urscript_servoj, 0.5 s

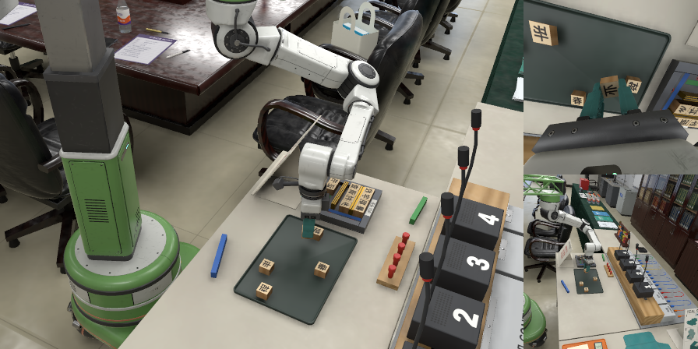R joints -11 69 108 113 -63 -82 -104, 545 -272 74, 0 0 -100, 6 100 0, 29. Torso joints 482. Base. Camera 429 -1313 1042, -1 80 -61, 100 3 3
servoj([-0.1848, 1.2031, 1.8930, 1.9722, -1.1008, -1.4366, -1.8193])
rq_move(177)
set_torso([0.482])
set_base([0.000, 0.000, 0.0000])

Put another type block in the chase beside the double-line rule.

servoj([-0.3952, 1.4540, 2.0598, 2.0995, -1.2121, -1.2180, -0.8594])
rq_move(203)
set_base([0.000, 0.000, -0.0005])
